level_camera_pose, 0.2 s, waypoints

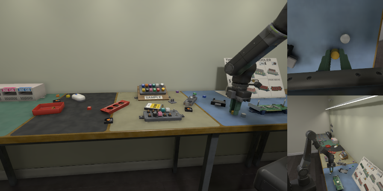R 468 304 666, 0 100 0, 10 0 -100, 20. Base. Camera 323, 0 31 95, 100 -1 0
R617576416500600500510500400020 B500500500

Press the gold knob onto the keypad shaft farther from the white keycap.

R616569416500600500510500400000
